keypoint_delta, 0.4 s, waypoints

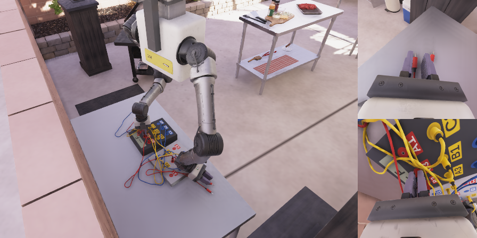R -234 1073 1031, 2 100 -8, 98 0 20, 6. L 138 1127 720, 79 46 -41, -46 0 -89, 22. Base. Camera 1163, -1 68 73, 100 2 0

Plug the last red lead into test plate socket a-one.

R500511505506501503494501501 L500501501 B500500500
